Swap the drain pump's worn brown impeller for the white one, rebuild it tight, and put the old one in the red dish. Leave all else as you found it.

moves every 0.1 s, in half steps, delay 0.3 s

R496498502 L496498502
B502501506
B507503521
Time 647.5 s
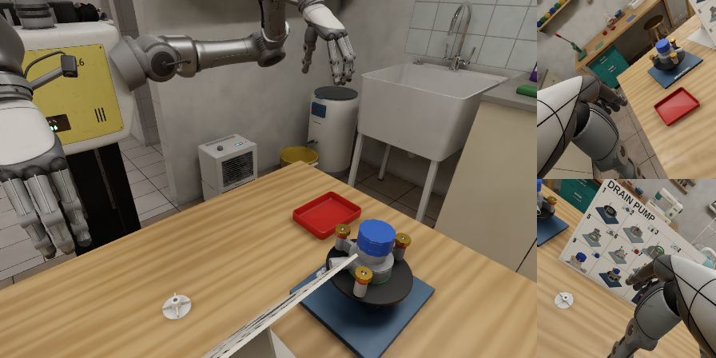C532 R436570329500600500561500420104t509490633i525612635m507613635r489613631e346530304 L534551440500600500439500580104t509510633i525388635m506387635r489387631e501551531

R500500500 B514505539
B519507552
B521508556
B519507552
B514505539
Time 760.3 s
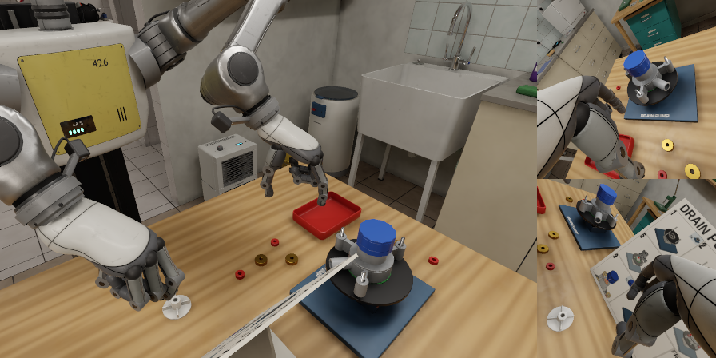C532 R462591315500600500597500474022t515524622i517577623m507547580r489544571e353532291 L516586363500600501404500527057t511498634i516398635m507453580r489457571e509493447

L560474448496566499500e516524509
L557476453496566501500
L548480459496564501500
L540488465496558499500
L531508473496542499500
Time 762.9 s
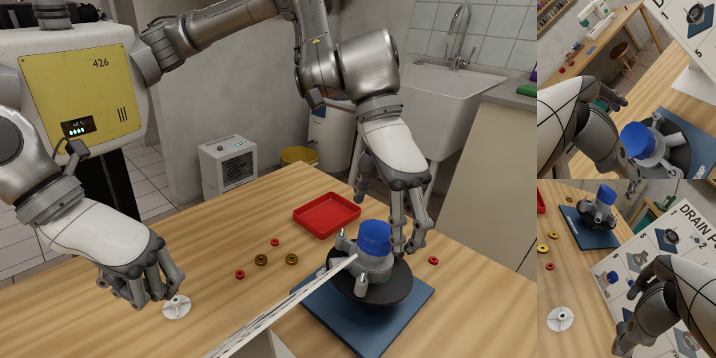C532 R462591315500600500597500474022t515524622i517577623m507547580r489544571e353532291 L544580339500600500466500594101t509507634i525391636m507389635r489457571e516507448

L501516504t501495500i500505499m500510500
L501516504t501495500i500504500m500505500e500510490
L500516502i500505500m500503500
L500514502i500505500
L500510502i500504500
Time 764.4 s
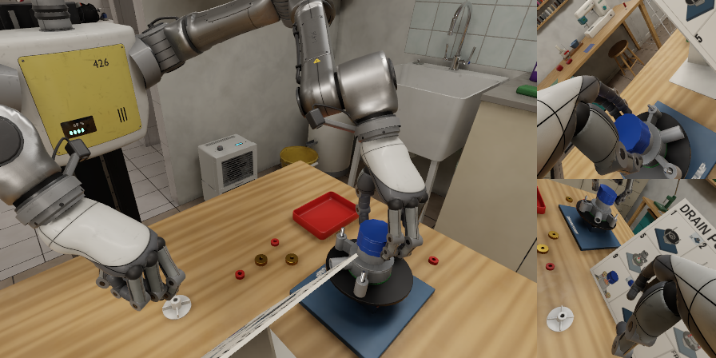C532 R462591315500600500597500474022t515524622i517577623m507547580r489544571e353532292 L545588339500600500466500594056t513486634i525413635m507415635r489457571e517510446

Li500505500
Lt500499500i500501500m500501500
Lt501488499i499505499m500507499r500500499
Lt502477497i499510498m500512497r500500497
Lt502470494i498515497m500515495
Lt502472494r500500497
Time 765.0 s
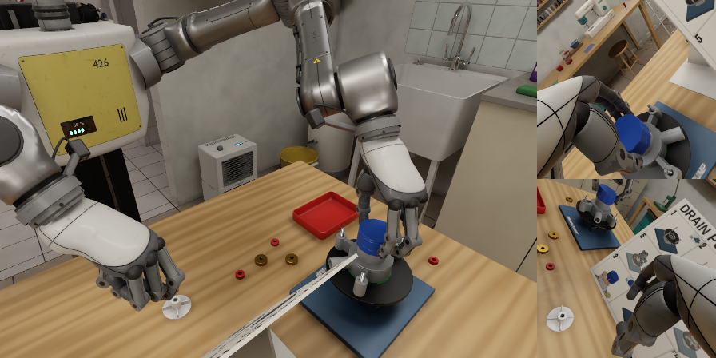C532 R462591315500600500597500474022t515524622i517577623m507547580r489544571e353532292 L545588339500600500466500594052t513486634i526419636m507417636r489457571e517510446

Lt502471494i498516497m499516496r500500497
Lt502471494r500500497
Lt502471494r500500497
L499496504t502471493r500499497
L499484504t502470493r500499497
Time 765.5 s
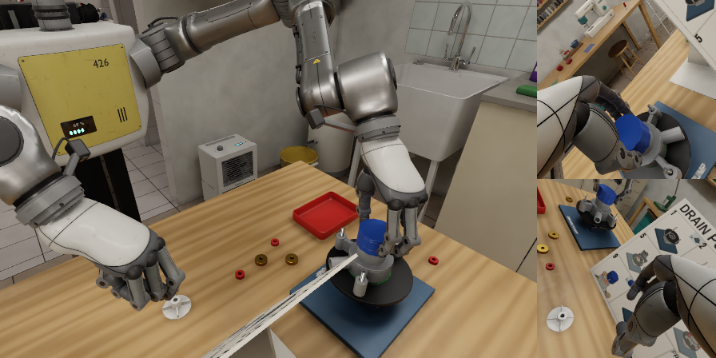C532 R462591315500600500597500474022t515524622i517577623m507547580r489544571e353532292 L545588339500600500466500594048t513483634i526420635m507419635r489457567e517510446

L499470504t502471493r500499497
L497460503t502471494m500516495
L497460503t502471494r500499498
L498460502t502471494
L499460504t502471493r500498499
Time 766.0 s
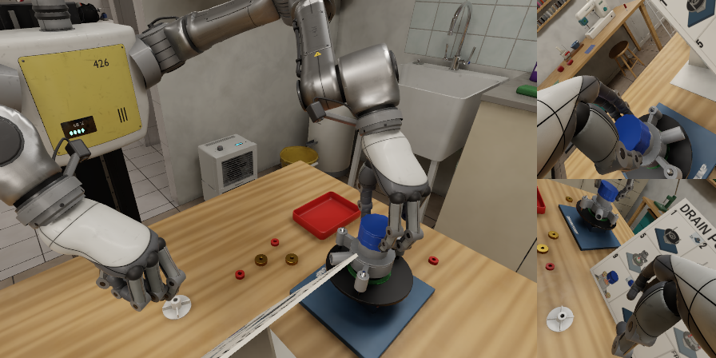C532 R462591315500600500597500474022t515524622i517577623m507547580r489544571e353532292 L545584339500600500466500594047t513483634i526420636m506419636r489456562e516509447

L499456504t501471493e493486495
L501452504t501471493e493484495
L517458513t501470493e498496502
L538470525t501470493e506508509
L562496540t501470493e516524515
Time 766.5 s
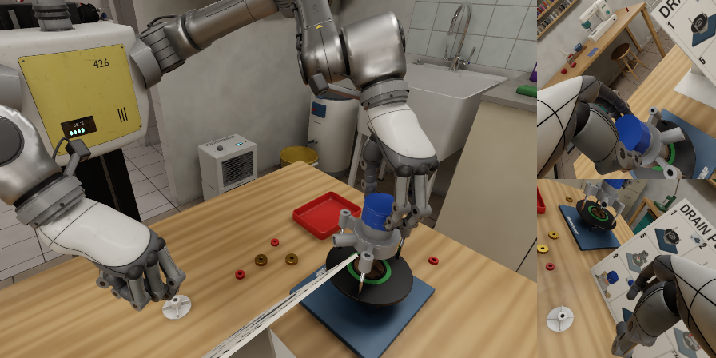C532 R462591315500600500597500474022t515524622i517577623m507547580r489544571e353532292 L545574340500600500466500594048t513484634i526421636m507419636r489453560e515505448

L575512545t501470493e520534516
L580524550t501471493e521542514
L580524548t501471493e519544510
L580524548t501470493e518546506
L578526549t501470494e516548501
